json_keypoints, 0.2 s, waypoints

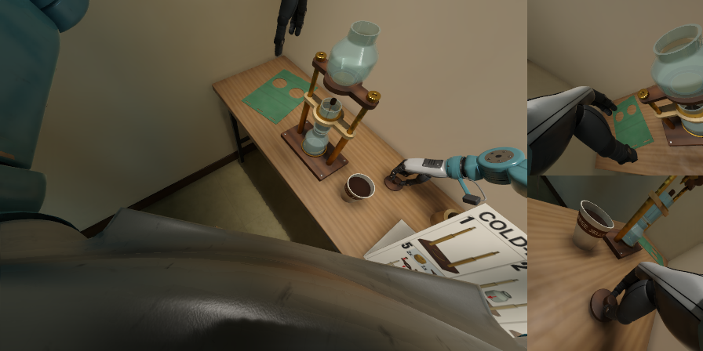R 467 -395 794, -1 0 -100, 45 89 0, 7, tips 15 32 124, 15 63 125, 6 44 67. L 593 51 1123, 0 1 -100, -96 29 0, 78, tips 15 0 125, 21 -93 126, 4 -93 125. Base. Camera 126 12 1350, 43 9 -90, 20 -98 0
{"right": {"points": [467.4, -395.2, 913.6, 460.7, -407.1, 793.6, 472.7, -383.3, 793.5], "thumb": [15.4, 31.8, 123.8], "index": [15.2, 63.2, 125.0], "middle": [6.4, 43.6, 67.4]}, "left": {"points": [592.4, 49.5, 1242.9, 545.7, 65.0, 1122.9, 639.6, 36.3, 1122.9], "thumb": [14.7, 0.0, 124.7], "index": [20.6, -93.4, 125.7], "middle": [4.4, -92.9, 125.3]}, "base": [0.0, 0.0, 0.000]}

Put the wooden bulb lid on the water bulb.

{"right": {"points": [467.6, -396.1, 917.1, 462.4, -405.1, 797.1, 471.4, -387.3, 797.0], "thumb": [16.3, 40.8, 121.2], "index": [16.5, 54.8, 121.9], "middle": [6.4, 43.6, 65.4]}, "left": {"points": [592.4, 49.5, 1242.8, 545.5, 65.0, 1122.9, 639.8, 36.3, 1122.8], "thumb": [14.8, -0.1, 124.7], "index": [20.6, -93.6, 125.7], "middle": [4.5, -93.1, 125.3]}, "base": [-0.3, 0.0, 0.000]}
